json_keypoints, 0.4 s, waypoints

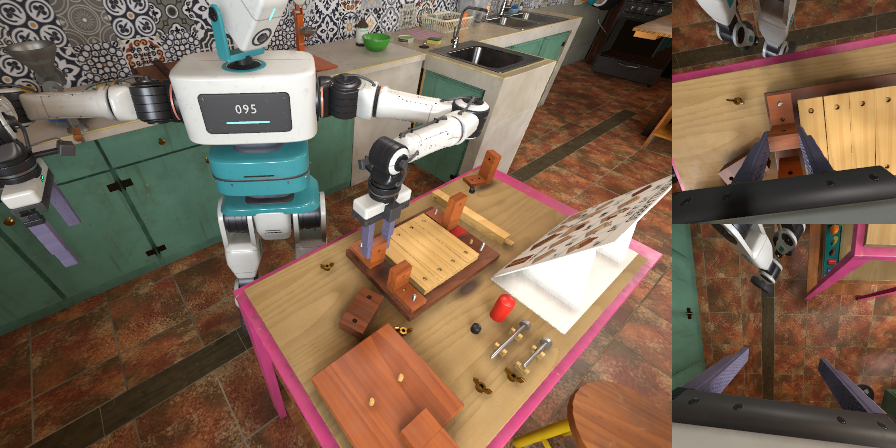R 341 -390 175, 0 0 -100, 92 40 0, 128. L 352 292 98, 1 0 -100, -49 87 0, 48. Base. Camera 882 137 678, -73 8 -68, 9 100 1
{"right": {"points": [340.8, -389.5, 294.7, 272.8, -419.3, 174.8, 408.6, -360.4, 174.6]}, "left": {"points": [351.0, 292.0, 218.4, 335.1, 321.4, 98.3, 368.2, 262.4, 98.5]}, "base": [0.0, 0.0, 0.000]}

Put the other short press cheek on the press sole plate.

{"right": {"points": [340.4, -389.4, 294.8, 272.5, -419.2, 174.9, 408.3, -360.2, 174.7]}, "left": {"points": [350.7, 292.1, 211.4, 337.3, 317.1, 91.2, 365.5, 266.9, 91.5]}}
